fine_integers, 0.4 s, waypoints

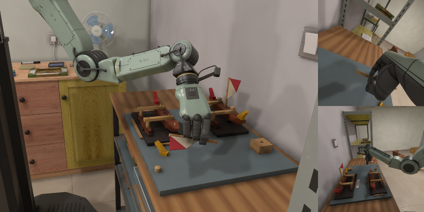R 580 -446 922, 8 -5 -100, -12 -99 4, 0, tips 23 43 128, 25 65 131, 8 52 78, -13 50 70. Camera 337 -1093 1293, 17 92 -36, 98 -17 3
58045,-44573,92223,30919,-1859,1318,0,2262,4302,12844,2483,6466,13088,800,5236,7775,-1332,4960,6976

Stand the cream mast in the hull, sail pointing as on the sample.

58957,-41225,95238,30907,1286,-2114,35,2363,4806,12644,2584,5964,12888,801,5461,7502,-1333,5197,6758
